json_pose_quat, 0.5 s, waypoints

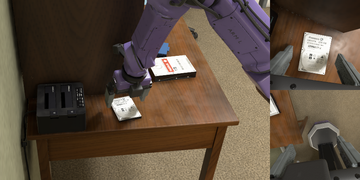R 460 69 306, 0 0 -100, 0 -100 0, 94. L 380 517 46, 33 8 -94, 21 -98 -1, 94. Camera -506 685 782, 77 -17 -61, -17 -98 6
{"right": {"position": [0.460, 0.069, 0.306], "rotation": [0.000, -1.000, 0.000, 0.000], "gripper": 0.094}, "left": {"position": [0.380, 0.517, 0.046], "rotation": [0.023, -0.980, -0.101, -0.169], "gripper": 0.094}}

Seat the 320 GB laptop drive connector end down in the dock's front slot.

{"right": {"position": [0.459, 0.069, 0.306]}, "left": {"position": [0.380, 0.516, 0.040], "rotation": [0.019, -0.980, -0.096, -0.175], "gripper": 0.082}}
